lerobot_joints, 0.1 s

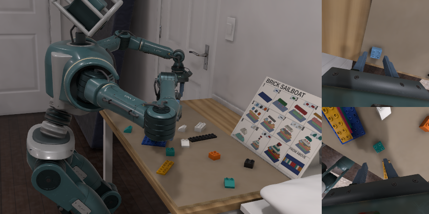R joints 77 62 -74 138 -91 97 16, 308 -212 98, 0 1 -100, 85 -53 0, 46. L joints 102 50 -116 72 -78 76 -59, 546 377 61, 1 0 -100, -98 -21 -1, 46. Torso joints 324. Base. Camera -66 -1416 650, 27 91 -33, 96 -27 5
{"right_j1.pos": 76.6, "right_j2.pos": 62.4, "right_j3.pos": -73.7, "right_j4.pos": 137.5, "right_j5.pos": -90.9, "right_j6.pos": 97.0, "right_j7.pos": 16.5, "right_grip.pos": 42, "left_j1.pos": 101.7, "left_j2.pos": 49.9, "left_j3.pos": -115.8, "left_j4.pos": 72.2, "left_j5.pos": -77.6, "left_j6.pos": 76.0, "left_j7.pos": -58.8, "left_grip.pos": 42, "t1.pos": 324.2, "forward.pos": 0.0, "left.pos": 0.0, "turn_left.pos": 0.0}

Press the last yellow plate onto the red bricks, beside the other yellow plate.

{"right_j1.pos": 73.3, "right_j2.pos": 73.4, "right_j3.pos": -73.4, "right_j4.pos": 138.7, "right_j5.pos": -92.6, "right_j6.pos": 93.4, "right_j7.pos": 9.3, "right_grip.pos": 42, "left_j1.pos": 101.7, "left_j2.pos": 49.9, "left_j3.pos": -115.8, "left_j4.pos": 72.2, "left_j5.pos": -77.7, "left_j6.pos": 76.0, "left_j7.pos": -58.8, "left_grip.pos": 42, "t1.pos": 324.3, "forward.pos": 0.0, "left.pos": 0.0, "turn_left.pos": 0.0}
